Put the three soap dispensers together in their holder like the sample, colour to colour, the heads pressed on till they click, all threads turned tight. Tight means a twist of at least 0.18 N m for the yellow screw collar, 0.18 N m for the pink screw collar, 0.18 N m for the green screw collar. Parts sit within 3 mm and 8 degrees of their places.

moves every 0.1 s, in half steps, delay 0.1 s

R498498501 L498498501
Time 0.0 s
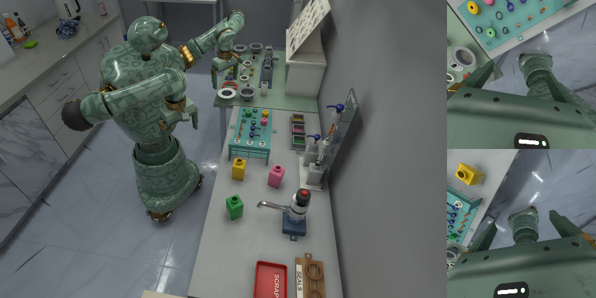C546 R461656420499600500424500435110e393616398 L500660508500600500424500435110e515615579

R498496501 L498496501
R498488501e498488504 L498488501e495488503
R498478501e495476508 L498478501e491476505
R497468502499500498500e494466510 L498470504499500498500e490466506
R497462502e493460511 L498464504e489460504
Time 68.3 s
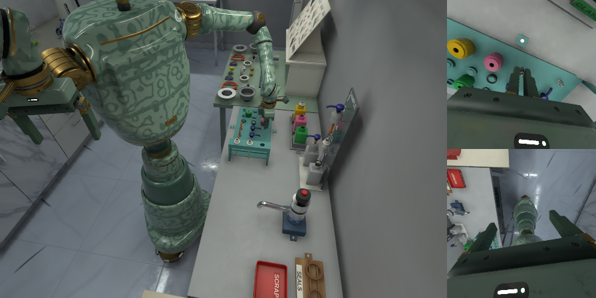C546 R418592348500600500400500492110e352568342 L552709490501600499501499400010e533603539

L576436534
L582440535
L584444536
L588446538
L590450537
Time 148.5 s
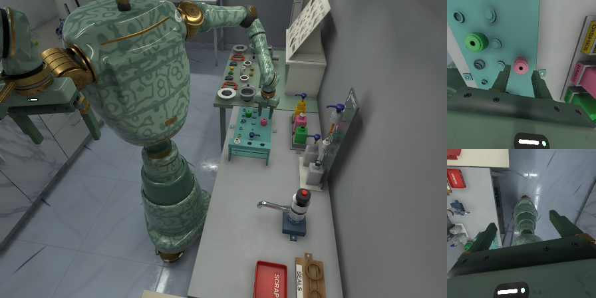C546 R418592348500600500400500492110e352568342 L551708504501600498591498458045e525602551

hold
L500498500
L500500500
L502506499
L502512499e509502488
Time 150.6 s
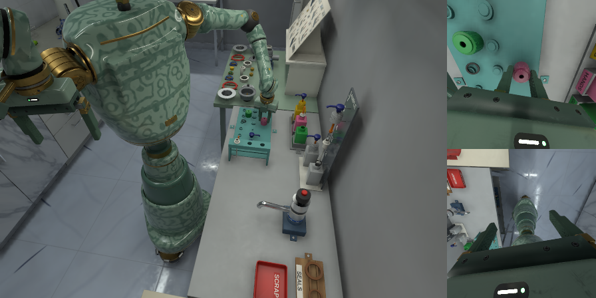C546 R418592348500600500400500492110e352568342 L551714504501600499592498460033e527605548

L526430489500492500500
L536420483498490501500
L544416481498486501500
L549416480501484502500
L553418480501482502500
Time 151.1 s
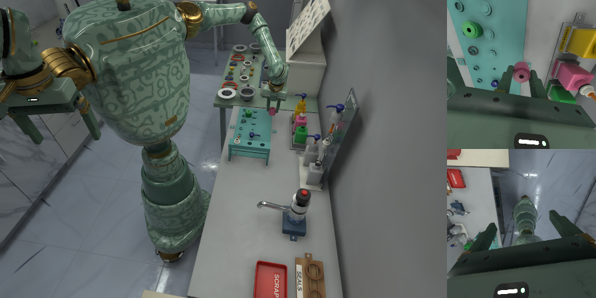C546 R418592348500600500400500492110e352568342 L560693501501600498595498469033e526598552

L557420478500480500500
L557422475500478500500
L560424476500478500500
L565426475500478500500
L570436472500480500500e528488458
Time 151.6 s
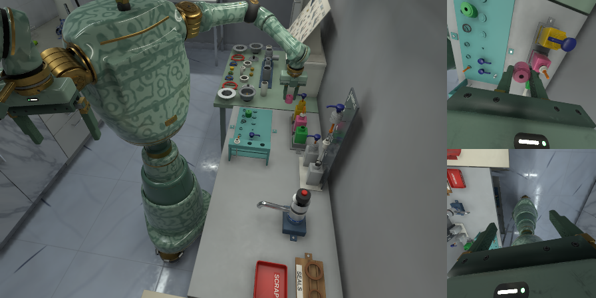C546 R418592348500600500400500492110e352568342 L577671495501600498599499489033e529595548

L571454471500482500500
L563502476501484497500
L545552482501486497500
L524578493501488497500
L507582500501492497500
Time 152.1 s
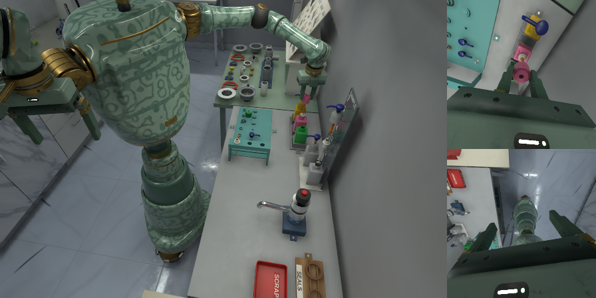C546 R418592348500600500400500492110e352569342 L593671488500600498600500505033e537596534

L499562503499496498500
L497538502499498498500
L497518502500498500500
L498506501
hold
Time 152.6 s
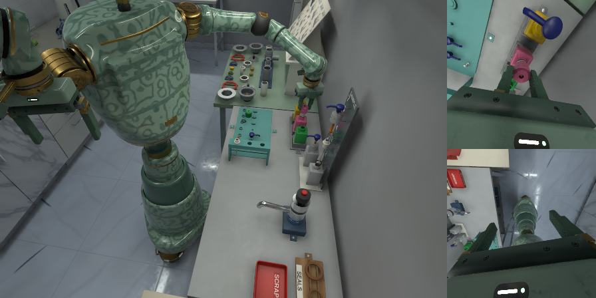C546 R418592348500600500400500492110e352569342 L593683488501600498600499509033e537602530

hold
L498502501
L498506501
L500508500
L500508500
hold
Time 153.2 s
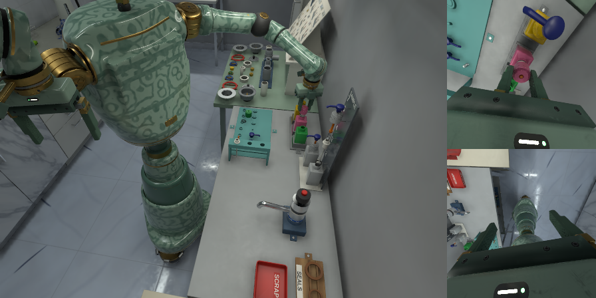C546 R418592348500600500400500492110e352569342 L593685488501600498600499509033e538602529

hold
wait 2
L498504501
L498508501
L498510501
L500508500
